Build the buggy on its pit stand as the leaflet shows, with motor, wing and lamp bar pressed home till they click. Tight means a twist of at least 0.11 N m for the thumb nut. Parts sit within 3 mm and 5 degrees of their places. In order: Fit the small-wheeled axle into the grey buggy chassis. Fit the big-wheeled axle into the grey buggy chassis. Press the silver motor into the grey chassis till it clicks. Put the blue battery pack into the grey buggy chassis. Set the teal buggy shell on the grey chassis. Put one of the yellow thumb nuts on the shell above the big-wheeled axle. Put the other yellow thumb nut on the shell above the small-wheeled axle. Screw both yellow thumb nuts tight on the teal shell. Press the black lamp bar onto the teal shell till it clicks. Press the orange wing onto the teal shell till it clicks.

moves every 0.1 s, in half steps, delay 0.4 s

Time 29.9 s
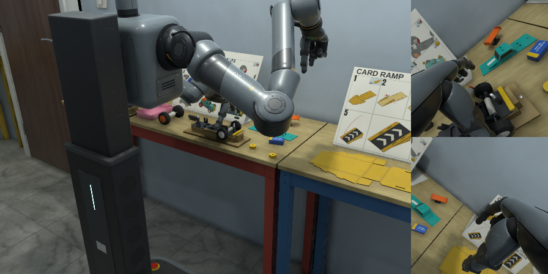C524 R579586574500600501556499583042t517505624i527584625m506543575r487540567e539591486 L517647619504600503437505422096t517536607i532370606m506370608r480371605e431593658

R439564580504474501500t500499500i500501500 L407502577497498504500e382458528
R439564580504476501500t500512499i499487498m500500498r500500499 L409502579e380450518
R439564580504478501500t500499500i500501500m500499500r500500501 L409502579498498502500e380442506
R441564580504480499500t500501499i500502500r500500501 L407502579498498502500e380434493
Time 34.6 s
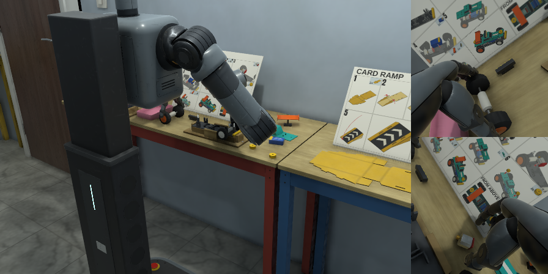C524 R526654644500600505517495598037t517510624i527583625m506544575r487540567e535617529 L457656673500600500441500419096t518514622i530383619m506384621r479367608e365562661

L527446470
L544448452500502500500
L559460436t499495502i500504502m500504501
L568472428500502500500t498495502i499505503m500505502
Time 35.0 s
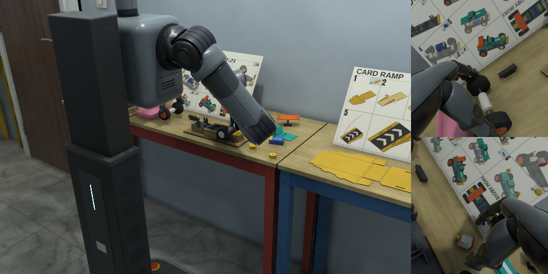C524 R526654644500600505517495598037t517510624i527583625m506544575r487540567e535617529 L458648671500600499441499419096t518514622i530385620m506386622r479366606e364558661

L573478422500504500500t497495502i499506503m500506502e572564530
L573480422m500506502
L571486422500502500500t500493502
L568494426500502498500t503494502i499505502
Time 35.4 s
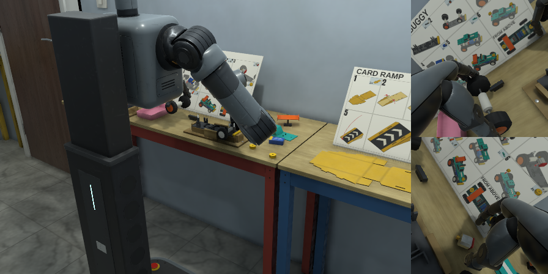C524 R526654644500600505517495598037t517510624i527583625m506544575r487540567e535617529 L470639658500600499440499420096t517514622i530387620m506387622r479366606e373563666

L554516442500504498500
L534536463e554536494
L517540480e529524494
L505532493
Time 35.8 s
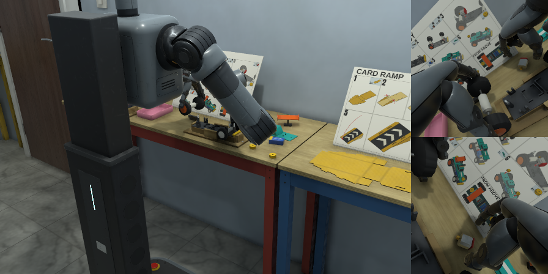C524 R526654644500600505517495598037t517510624i527583625m506544575r487540567e535617529 L486637642500600499439499421096t516514621i530389622m506390623r479366606e393577670

L500518498
hold
hold
hold
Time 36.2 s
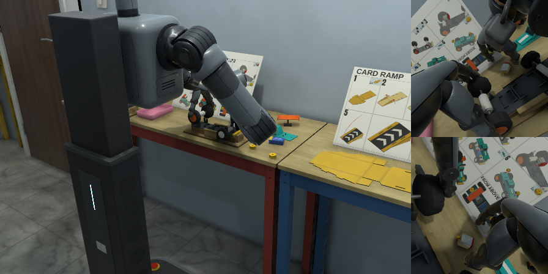C524 R526654644500600505517495598037t517510624i527583625m506544575r487540567e535617529 L491644636500600500438500422096t518513622i529390622m506391624r479366606e401583669

L502508502505502497500
L503518505507502495500
L501522504505502497500t499495502i500505502m500504501
L500518502t498495501i499506502m500505501
L500516500m500506501
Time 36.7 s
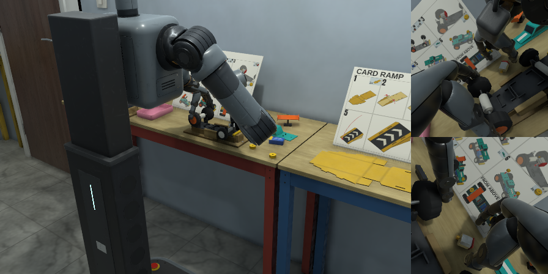C524 R526654644500600505517495598037t517510624i527583625m506544575r487540567e535617529 L491645636501600500437500422096t518513622i529390622m506391624r479366606e401584668

L500514500t499493502m500506502
L500510498t500493502
L500508498t501493502
L500504500
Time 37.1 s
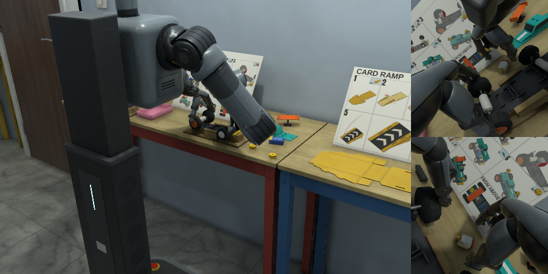C524 R526654644500600505517495598037t517510624i527583625m506544575r487540567e535617529 L491649637503600503436504423096t517513621i529392623m506392624r479366606e400586667

hold
hold
Lt504502500i501493497m500492499
Lt506505499i501495498m500488497
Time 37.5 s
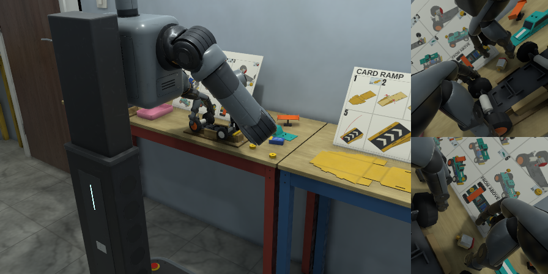C524 R526654644500600505517495598037t517510624i527583625m506544575r487540567e535617529 L492652637503600503436504423096t517512622i529393623m506394625r479366606e401587667

Lt507509497i501495498m500488497
Lt502505498i501495498m500488496
Lt497505497i501495497m500489495
Lt495506497i501495497m500491496
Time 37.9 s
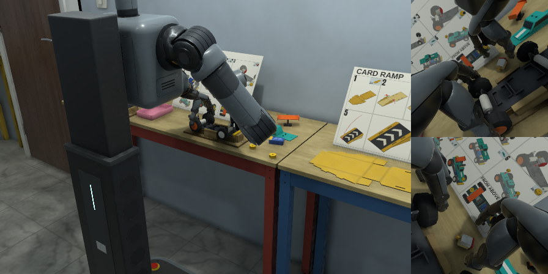C524 R526654644500600505517495598037t517510624i527583625m506544575r487540567e535617529 L491652637503600503436504423096t519513622i530390621m506389625r479366606e400587667

Lt496506497i501495497m500493497
hold
Lm500497499
Lt500502499i501495497m500498499
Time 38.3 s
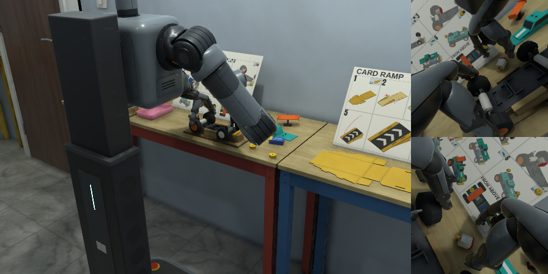C524 R526654644500600505517495598037t517510624i527583625m506544575r487540567e535617529 L491652637503600503436504423096t521521619i530385619m506374619r479366606e400587667

Lt500502499
hold
R500502500t500503500i500499500 L500498500i501494496
R500512502500502500500t500508500i499493499 L500490500
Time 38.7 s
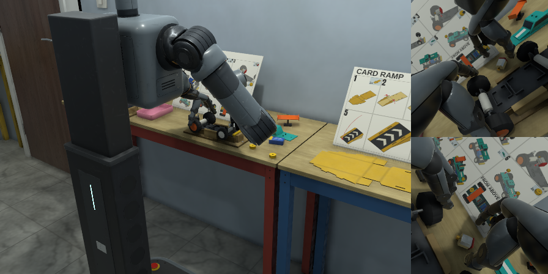C524 R526654644500600505517495598037t517510624i527583625m506544575r487540567e535617529 L492652637503600503436504423096t519526616i530383618m506368617r479366606e400587667

R497524506500504500500t500512500i499490499 L498482500i501494496
R497530506500504500500t500510500i499488500 L498470500i501494496e501484506
R497532506500504500500t500509500i499489500 L499462504t500501500e498476510
R499524504500504500500t500509500i499488500 L495458521500506500500e480464511
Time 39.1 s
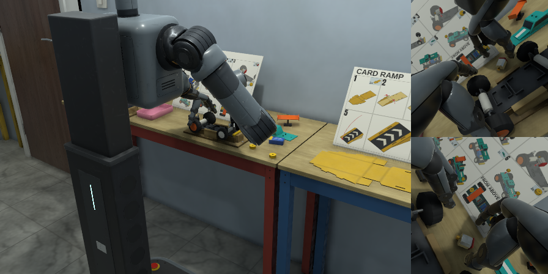C524 R526656645500600505518495598033t517513624i527581625m506544575r487540567e535617529 L492651637503600503436504423096t519528615i531378615m506367617r479366606e400587667

R500516500t500509500i500495500 L489460543500514500500e455448513
R500508500t500504500i500495500 L485464572500520502500e433430512
Rt500504499i499493498 L482466592500524502500e424420504
Rt502516494i498480492m500500497r500500497 L465466596498528502500e410414490
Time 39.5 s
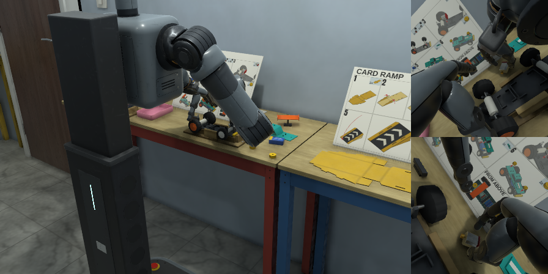C524 R526661646500600505521495598015t517524624i525567625m506544575r487540567e532619530 L491644638503600502436504423096t519524617i531372612m506367617r479366606e398582669

Rt504529488i498471485 L448464587498528502500e408412478
Rt505531487i498470485m500500497r500500497 L424464561500526502500
Rt506532487i497469485m500500497r500500497 L410468532500524502500
Rt508532487i497469484m500500497r500500497 L429482513500518502500e446424457
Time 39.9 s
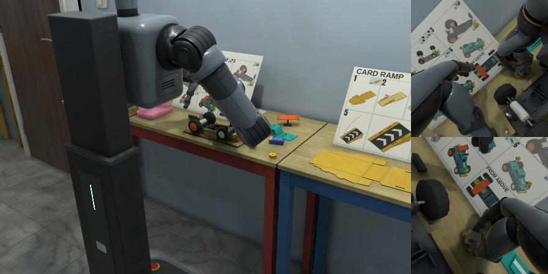C524 R526663646500600505521495598009t516528624i525563625m506544575r487540567e532619530 L487637654502600502424503435096t519524617i531372611m506367617r479366606e382565669

Rm500500497r500500497 L459494506500510502500e485432477
Rt511529489i498471486m500500497r500500497 L475496502500506502500e498442486
Rt511526490i498474487m500500497 L477498503498506502500e498450486
Rt510524492i498476489m500500497r500501498 L473498502498506502500e495462483
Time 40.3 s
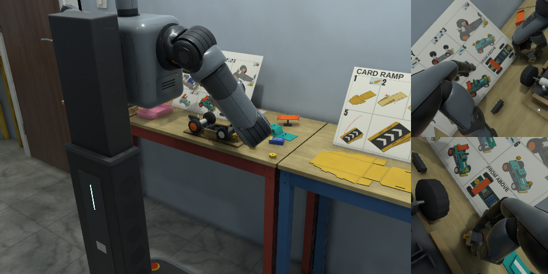C524 R526663646500600505521495598006t512530622i525561624m506544570r487540562e532619530 L469629666501600501412502452096t519525617i531372611m506367617r479366606e364547660

Rt509522493i498479491m500500497r500501498 L471502502500506502500e488478484
Rt508521493 L474510500500506502500e484498487
Rt507521493i498480491m500501498r500501499 L480514501500506502500e485506490
Rt506520494i498480492
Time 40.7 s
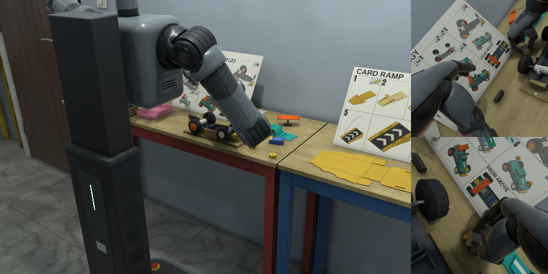C524 R526663646500600505521495598007t513529623i525561624m506544567r487540559e532619530 L465629666501600500410501456096t519526617i531372611m506367617r479366606e363536656

Rt506522493i498479491r500501499 L498502500
Rt507524492i498477490
hold
R498494500t507526491i498476489
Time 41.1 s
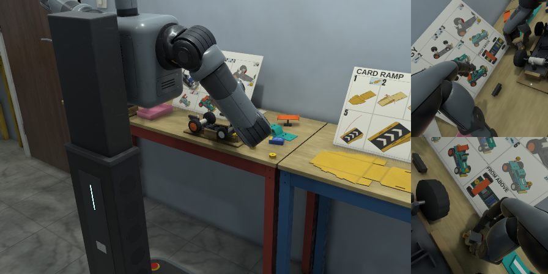C524 R526663646500600505521495598008t515528623i525561625m506545564r487542557e532619530 L460631666500600500408500460096t519526616i531372611m506367617r479366606e360536654

R498480500
R500466500500504500500
R500454498500514500500 L500500500
R495442495500524500500
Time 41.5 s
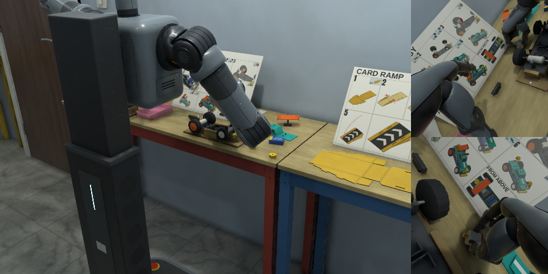C524 R526663646500600505521495598009t516528623i525561625m506545563r486542556e532619530 L460631666500600500408500460096t519526616i531372611m506367617r479366606e360536654

R486428488498532500500
R469426477498538500500
R450442460498542500500e464518509
R433466447498544500500e453522503
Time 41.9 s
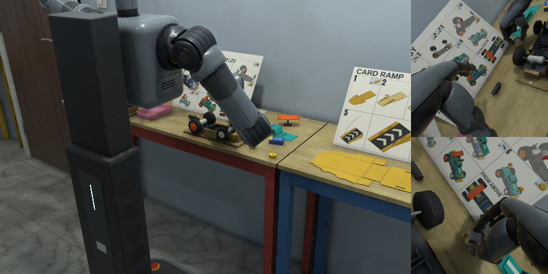C524 R526655645500600506528495596008t516528623i525561625m506545563r486542556e531620531 L460631666500600500408500460096t519526616i531372611m506367617r479366606e360536654

R422494441498544500500e442528497
R423514451496540499500
R433526473496534499500
R451532492498528502500
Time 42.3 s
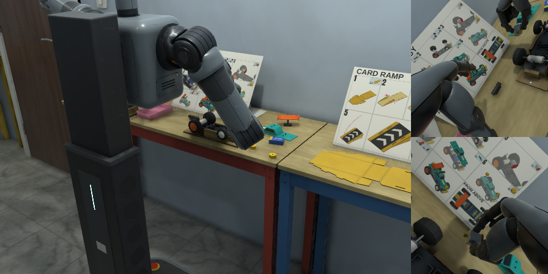C524 R517641639502600505555495584008t516528623i525561625m506545563r486542556e523624532 L460631666500600500408500460096t519526616i531372611m506367617r479366606e360536654

R474534500498520502500
R490526500498512500500
hold
hold
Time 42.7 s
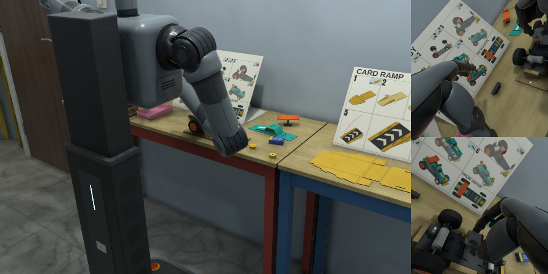C524 R502644630503600503576495565008t516528623i525561625m506545563r486542556e511628533 L460631666500600500408500460096t519526616i531372611m506367617r479366606e360536654

hold
R505502507502498500500
R508506511502496498500
R507512509497496491500
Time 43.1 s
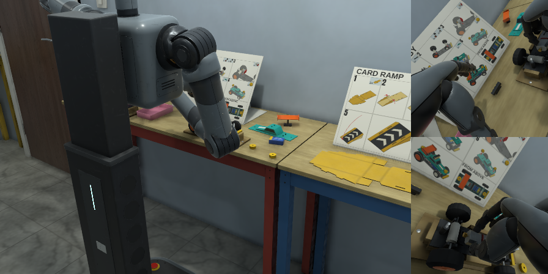C524 R500648630503600502581496559008t516528623i525561625m506545563r486542556e509629534 L460631666500600500408500460096t519527616i531372611m506367617r479366606e360536654

R501516506492498489500
R500518502493500491500
R500516500498500498500
R500512500505500505500
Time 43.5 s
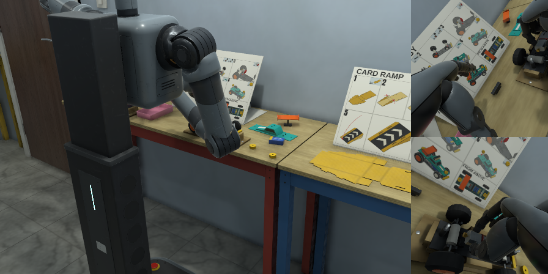C524 R501649632505600503580495560008t516528623i525561625m506545563r486542556e510629535 L460631666500600500408500460096t519527616i531372611m506367617r479366606e360536654

R500508498507500509500
R502510498507500507500
R502514498505500505500
R500520500e507498491
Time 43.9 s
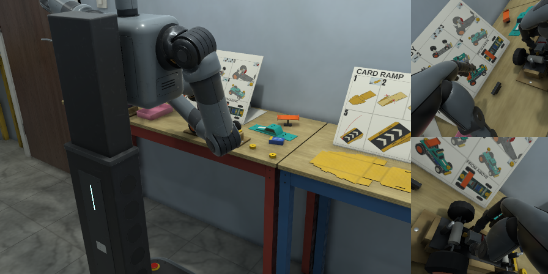C524 R501653633509600500579493561008t516528623i525561625m506545563r486542556e510629535 L460631666500600500408500460096t519527616i531372611m506367617r479366606e360536654

R500526500i498475488
R500526498t504526490
Rt504528489i498473487
Rt505530488i498471485
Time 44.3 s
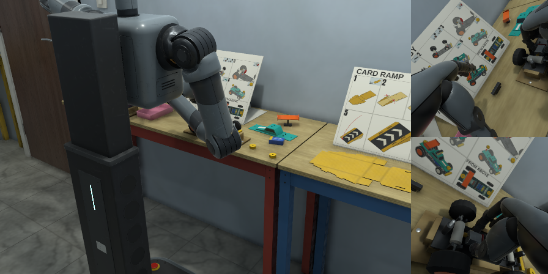C524 R501655632504600505579494561008t516528623i525561624m506545563r486542556e510629532 L460630666500600500408500460096t519527616i531372611m506367617r479366606e360536654

Rt505531488i497470485
Rt504524492i498476490
R502514498t501508498i499492497
R502506498t500499500i500501500
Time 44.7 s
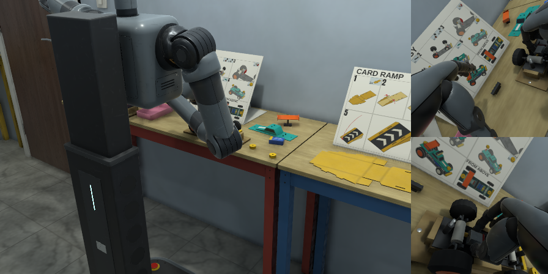C524 R501655633504600506579493560008t515529622i525561624m506545563r486542556e511628532 L459630666500600501408500460096t519527616i531372611m506367617r479366606e360536654

R502502498t500499500i500501500
R502498498t500498500i500501500
R500496498t500498500i500502500
Rt501495500i501506500m500499502r500499502
Ri501507500m500499505r500499505
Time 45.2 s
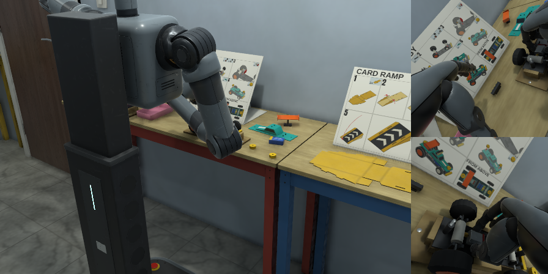C524 R501655632504600504579494560010t514527623i525563624m506545563r486542556e510629532 L460631666500600500408500460096t519527616i531372611m506367617r479366606e360536654

Rt502498501m500500506r500499505
R500498502m500500506r500499506
R500484500m500500506r500499505
R500468500m500499505r500499504
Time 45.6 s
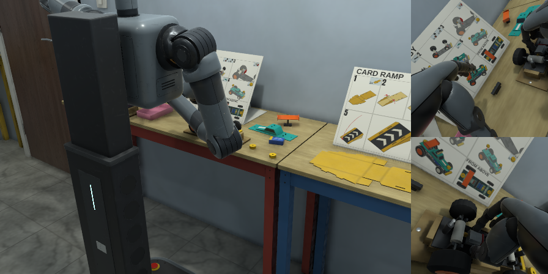C524 R501655632504600504579494561016t515523623i525567625m506544564r487542558e510629532 L460630666500600500408500460096t519527616i531372611m506367617r479366606e360536654

R500450500
R500442500r500500501
R500462500
hold
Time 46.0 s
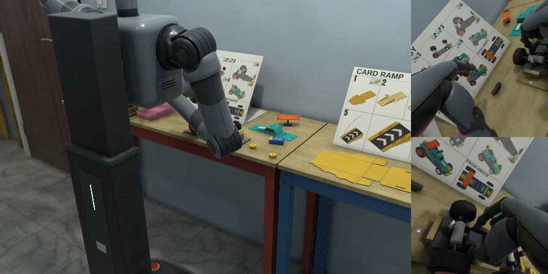C524 R501652632504600504579494561019t516522624i526571625m506544573r487540565e510629533 L460631666500600500408500460096t519527616i531372611m506367617r479366606e360536654

hold
hold
Rt500499500i500501501m500500501
Rt500491501i501510502m500502511
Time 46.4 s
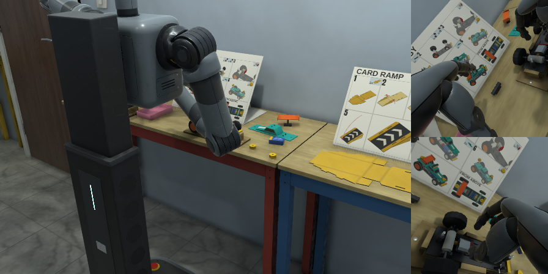C524 R501643632504600504579494561018t516522624i526571625m506543574r487540566e510629536 L460631666500600500408500460096t519527616i531372611m506367617r479366606e360536654

Rt500479502i502519502m500511532
Rt500471499i503528499m500538545
Rt501475497i502524497m500559535
Rm500543515
Rm500525501
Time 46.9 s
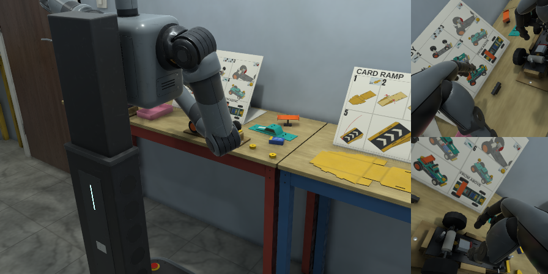C524 R501643632504600504579494561035t516512625i527582627m506545590r487540566e510629536 L460631666500600500408500460096t519527616i531372611m506367617r479366606e360536654

Rm500511499
hold
Ri500502499
hold
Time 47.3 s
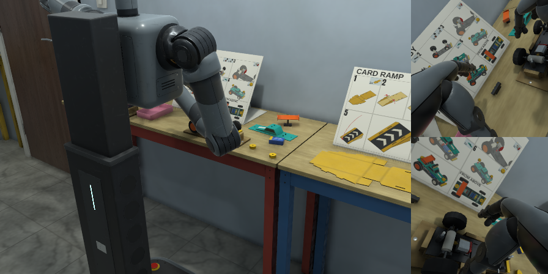C524 R501643632504600504579494561096t517488622i529604624m506600625r487540566e510629536 L460631666500600500408500460096t519527616i531372611m506367617r479366606e360536654

hold
hold
hold
hold
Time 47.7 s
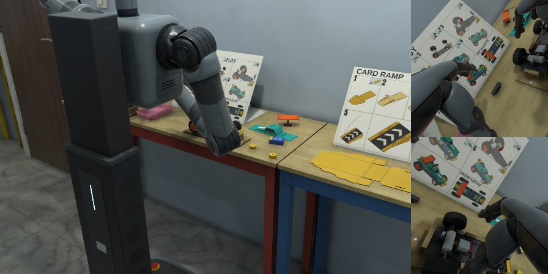C524 R501643632504600504579494561096t517487622i529603625m506607624r487540566e510629536 L460631666500600500408500460096t519527616i531372611m506367617r479366606e360536654

hold
R502500498t500503501i500501500m500499500
R515498492500496500500t500512502i500496500m500493500e516496490
R528494486500492500500t500517501i499491500m500488500e525494480
R546490477498490502500t500514500i499489499m500488500e532490466
R563486469498486502500t500505499i499490499m500488500e538486451
R583482462500482502500t499503500i500496500m500495500e547478434
R596480454500478502500i500498500m500495500e552470423
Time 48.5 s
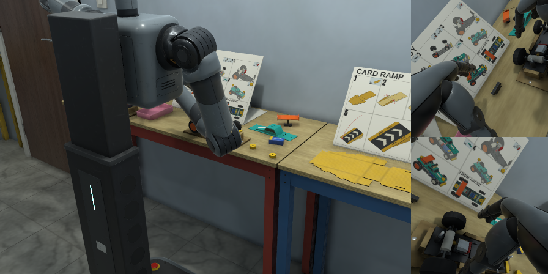C524 R503643631504600504578494562089t517495624i528599625m506602624r487540566e513628534 L460631666500600500408500460096t519527616i531372611m506367617r479366606e360536654

R601486451498476500500i500499500
R603498451498476500500
R603512451498476500500
R598524453498478500500
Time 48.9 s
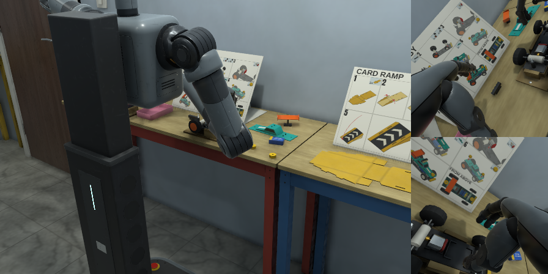C524 R519640624502600503570496571067t517505623i527588625m506590624r487540566e523623520 L460631666500600500408500460096t519527616i531372611m506367617r479366606e360536654

R596536454498478502500
R592542458498478502500
R579542464500482500500
R561540471500484500500
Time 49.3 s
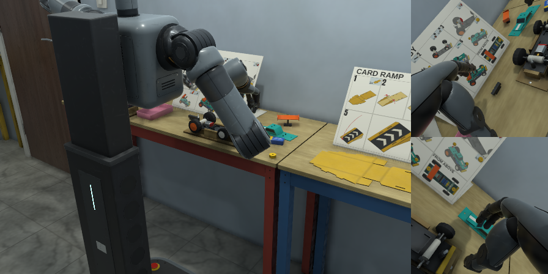C524 R542640613501600502556498583064t516507624i527587624m506587624r487540566e530613502 L460631666500600500408500460096t519527616i531372611m506367617r479366606e360536654

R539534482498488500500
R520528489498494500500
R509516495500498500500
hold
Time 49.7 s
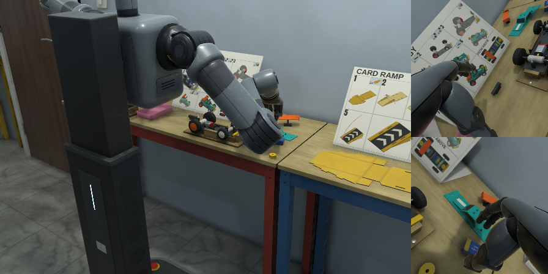C524 R560649605500600501542500591064t516507624i527587624m506587624r487540566e534604493 L460631666500600500408500460096t519527616i531372611m506367617r479366606e360536654

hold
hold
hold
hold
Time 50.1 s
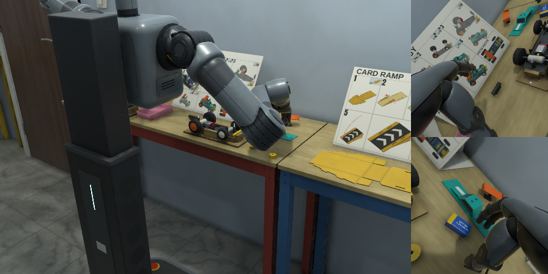C524 R565654603500600500538500593064t516507624i527587624m506587624r487540566e534603493 L460631666500600500408500460096t519527616i531372611m506367617r479366606e360536654

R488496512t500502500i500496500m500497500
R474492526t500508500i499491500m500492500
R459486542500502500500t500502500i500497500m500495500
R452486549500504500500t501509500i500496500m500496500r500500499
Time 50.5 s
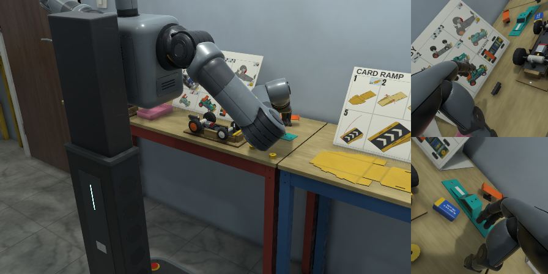C524 R565654603500600500538500593064t516507624i527587624m506587624r487540566e534603493 L460631666500600500408500460096t519527615i531372611m506367617r479366606e360536654

R464502539500504500500t500501500r500500501
R480518521t500504500i500495500m500495500r500500501
R491516507500502500500t500504500i500495500m500495500
Rm500496500
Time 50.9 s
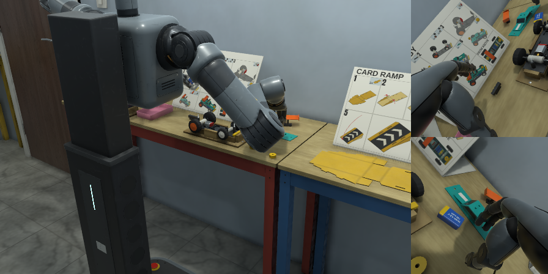C524 R558652610500600500539500592054t516511624i527581624m506581624r487540566e534608499 L460631666500600500408500460096t519527615i531372611m506367617r479366606e360536654

Rt501508499i500496500m500496499r500500499
Rt501520496i499490499m500490498r500500497
R499502504t500499500i500501500m500500501r500501500
R492512515m500503501r500500501
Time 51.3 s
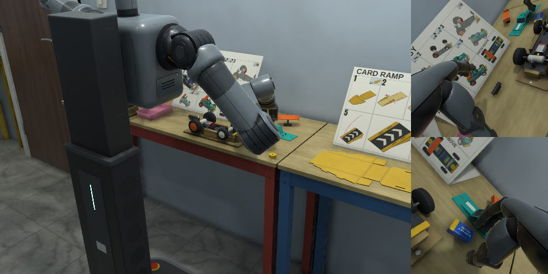C524 R554654614500600500541500591043t517517624i526576624m506576624r487540567e532611502 L460631666500600500408500460096t519527615i531372611m506367617r479366606e360536654

R484522526m500505501
R482528527
R484530524
R488524514
